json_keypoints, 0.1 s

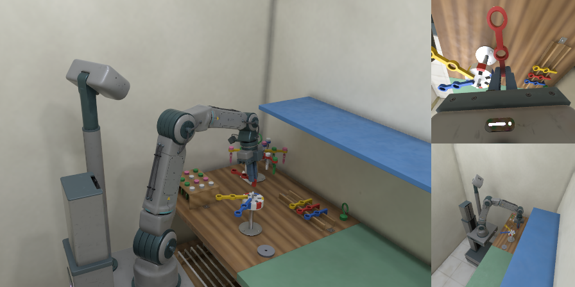R 506 132 178, 8 -18 -98, 92 40 0, 9. Base. Camera -287 -1035 934, 43 81 -40, 89 -46 3
{"arm": {"points": [496.9, 153.3, 295.9, 493.0, 125.9, 178.2, 519.7, 137.4, 178.2]}, "base": [0.0, 0.0, 0.000]}

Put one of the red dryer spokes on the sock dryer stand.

{"arm": {"points": [467.6, 129.0, 310.9, 462.7, 100.5, 194.0, 482.5, 103.7, 194.1]}}
